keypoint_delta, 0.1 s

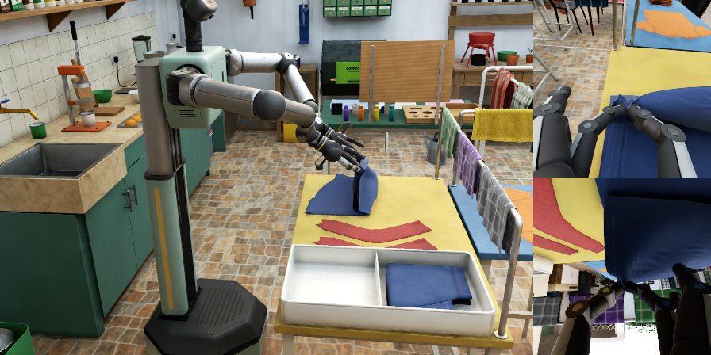R 311 687 1761, 81 58 -14, 17 0 99, 0, tips 0 -7 143, 23 78 145, 0 11 145, -23 77 145. L 369 753 2082, 81 58 -12, -15 1 -99, 0, tips 0 17 144, 23 -78 145, 0 0 145, -23 -87 141. Base. Camera 869, -1 37 93, 100 4 0

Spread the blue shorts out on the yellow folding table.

R482517503504496504503496495t500526482i500500500m500457467r500501500 L489508501502496500502496500t500468482i500500500m500541463r500498499 B500500500
